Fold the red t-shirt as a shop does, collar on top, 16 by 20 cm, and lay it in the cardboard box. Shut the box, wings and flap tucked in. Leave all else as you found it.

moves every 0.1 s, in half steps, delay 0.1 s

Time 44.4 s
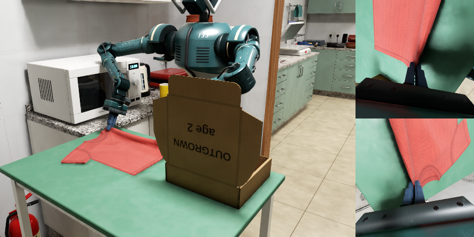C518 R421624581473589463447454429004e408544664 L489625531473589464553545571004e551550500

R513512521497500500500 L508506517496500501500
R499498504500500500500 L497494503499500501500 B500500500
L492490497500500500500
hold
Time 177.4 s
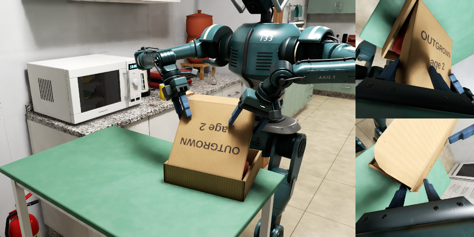C518 R507583500532586460536450422045e465544592 L552584479464585539408461499076e645531442

hold
R503506502496500499500 L502506504499502502500
R505512506493498500500 L504512508498502503500
R505514509492498501500 L503516510496504505500
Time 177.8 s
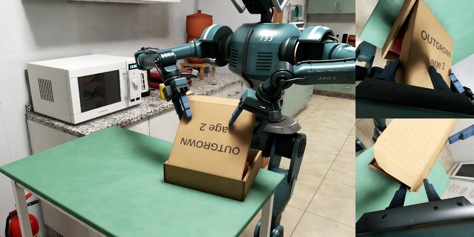C518 R507584500532585458536448423045e465545594 L552585479463585538408460500076e645531442

R505514509492498501500 L503516510498504506500
R505514509492498501500 L503514510499504504500
R505514509492498501500 L503514510498502503500
R507514508492496501500 L503516510498502503500
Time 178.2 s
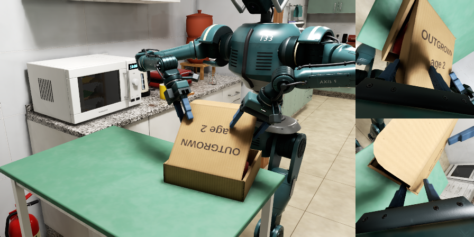C518 R508587503531582453539443427045e465547598 L553588482461584538410457503076e647532442

R505514506493496500500 L504516508499504504500
R505514506494498501500 L504516508498504506500
R505514506493498502500 L502516507496504505500
R505514506492498501500 L502514507498504503500
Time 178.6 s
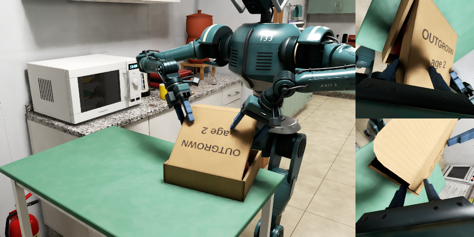C518 R509590504532580450541441431045e466549602 L554591483459583537412454506076e648534443

R504516508492498501500 L501516508498504503500
R504520508492496501500 L503520510496504505500
R504522508489496501500 L503522510496504505500
R505524509489496501500 L503524510496506505500e498500499
